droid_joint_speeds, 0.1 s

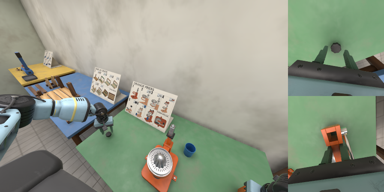R joints 83 65 -89 110 -111 70 68, 411 -349 53, 1 0 -100, -34 -94 0, 24. L joints 108 62 -118 89 -92 57 64, 474 436 53, 0 -1 -100, -59 81 -1, 52. Torso joints 440. Base. Camera 177 33 651, 77 31 -56, 38 -93 0

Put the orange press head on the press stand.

[0.07, 0.06, 0.05, 0.10, 0.06, 0.10, 0.01, 1.00, 0.00, 0.00, 0.00, 0.00, 0.00, 0.00, 0.00, 0.53, 0.000, 0.000, 0.000, 0.00]
